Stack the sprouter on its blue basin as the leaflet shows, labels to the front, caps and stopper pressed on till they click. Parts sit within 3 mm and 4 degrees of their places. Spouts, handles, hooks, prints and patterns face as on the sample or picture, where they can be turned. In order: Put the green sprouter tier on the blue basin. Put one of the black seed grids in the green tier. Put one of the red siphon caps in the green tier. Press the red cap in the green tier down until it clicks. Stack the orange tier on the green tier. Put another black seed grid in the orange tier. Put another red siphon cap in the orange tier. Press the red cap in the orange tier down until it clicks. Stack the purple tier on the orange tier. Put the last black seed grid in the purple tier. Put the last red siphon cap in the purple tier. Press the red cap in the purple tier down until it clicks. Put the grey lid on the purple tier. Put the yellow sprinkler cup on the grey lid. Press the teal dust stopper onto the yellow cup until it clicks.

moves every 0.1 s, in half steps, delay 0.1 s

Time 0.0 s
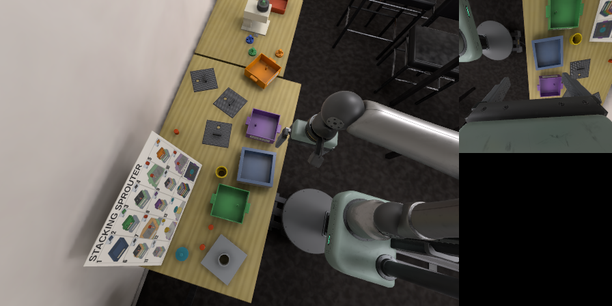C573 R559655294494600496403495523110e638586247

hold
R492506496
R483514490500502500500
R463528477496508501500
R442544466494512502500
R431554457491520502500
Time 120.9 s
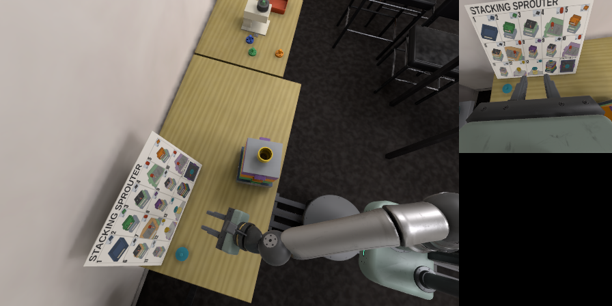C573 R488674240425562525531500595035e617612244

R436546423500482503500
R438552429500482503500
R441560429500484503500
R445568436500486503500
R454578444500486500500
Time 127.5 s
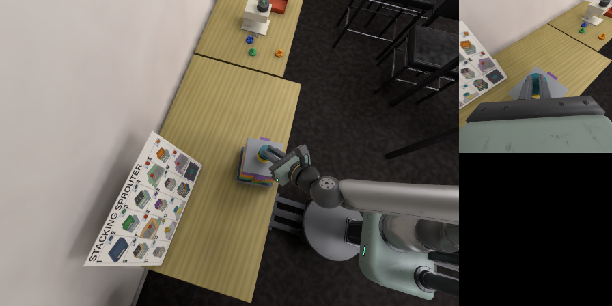C573 R538664297453560565581500558012e647592243

hold
R500506500
R500512500501502502500
R500516500
R500516500
R500514500
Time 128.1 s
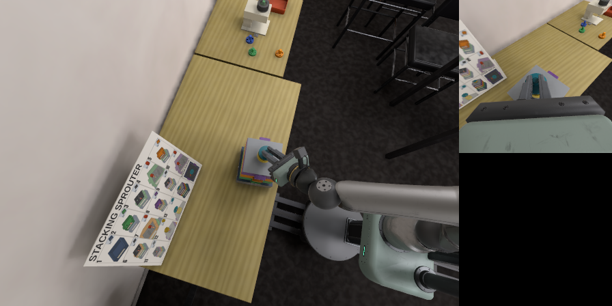C573 R538667297453560565582501558012e646593243

R500508500
R500504500
hold
hold
hold
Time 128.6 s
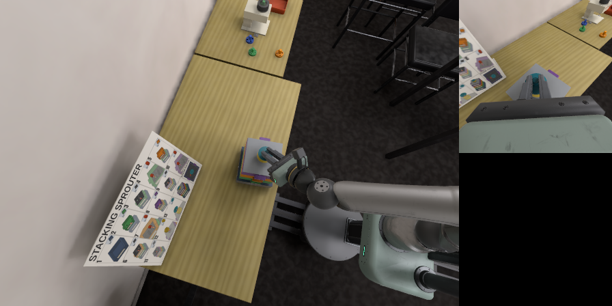C573 R538668297453560565582501558012e645593243

R500502500
R500504500500500500511
R500508500
R500512500
R500520500
R501530502
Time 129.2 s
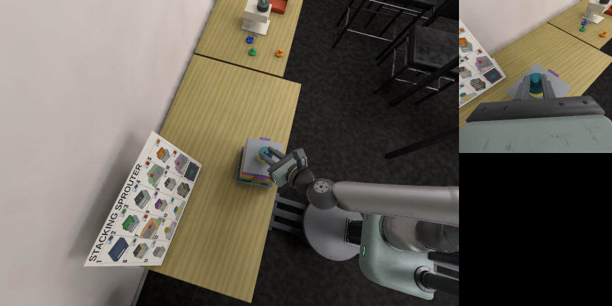C573 R538669297453559566582501558023e645593243

R501538502
R501544502
R500548503
R500550503
hold
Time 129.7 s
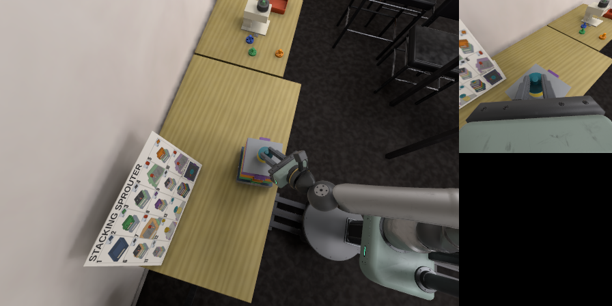C573 R539669297452556567582501558023e644593243

hold
R498538501
R498522501
R498500501
R497472500
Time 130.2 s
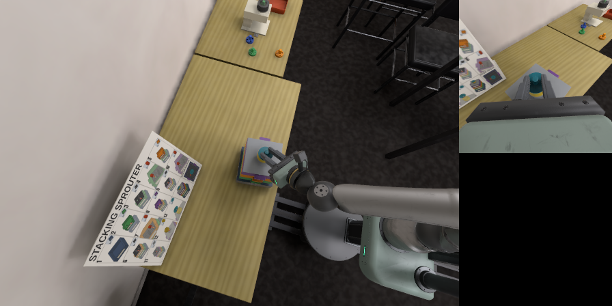C573 R539669297452557567582501558023e645593243

R502442496
R511428487499500498537
R515430477
R519440471
R518456477
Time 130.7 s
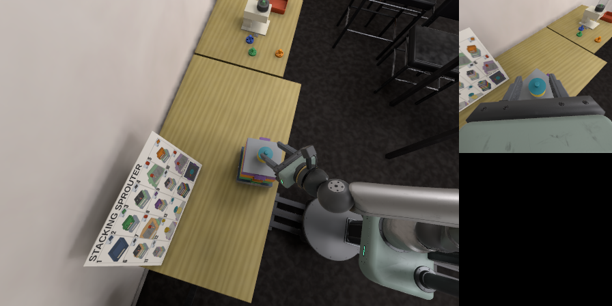C573 R540655294454560566582500558060e652591241

R513474483
R507488490
R504494495
hold
hold
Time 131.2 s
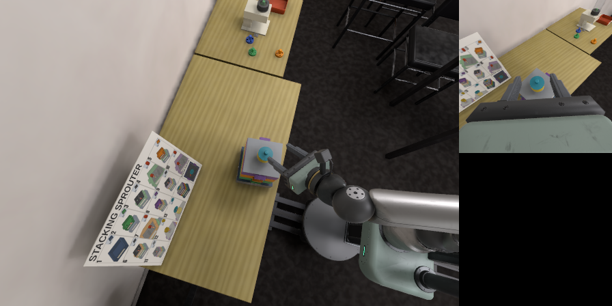C573 R543648290454560566582500558060e657589238

hold
hold
hold
hold
hold
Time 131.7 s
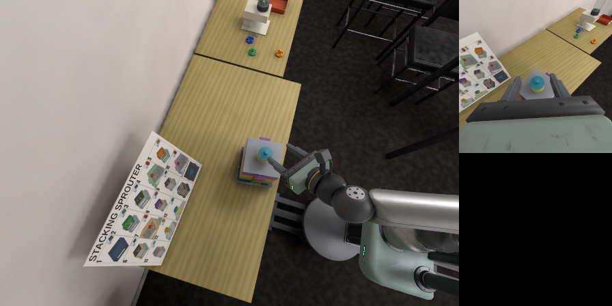C573 R543648290454560566582500558060e657589238

hold
hold
hold
hold
hold
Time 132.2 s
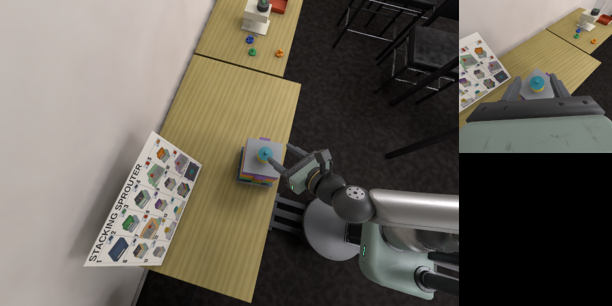C573 R543648290454560566582500558060e657589238

done
